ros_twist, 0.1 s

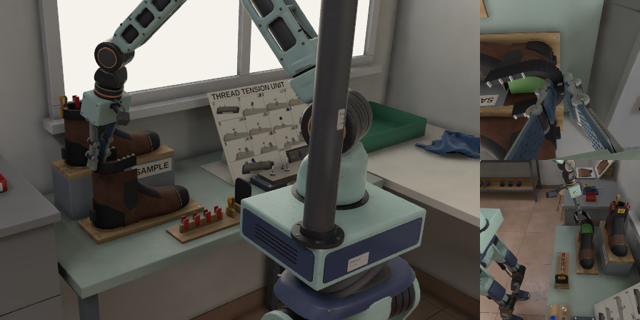R 545 263 225, 28 9 -96, -29 96 0, 13. Base. Camera -682 748 757, 74 -55 -38, -58 -81 3

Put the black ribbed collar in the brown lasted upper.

twist: {linear: {x: 0.132, y: -0.027, z: 0.008}, angular: {x: 0.02, y: -0.02, z: -0.63}}
gripper: {position: 0.000}
cmd_vel: {linear: {x: 0.000, y: 0.000}, angular: {z: 0.00}}
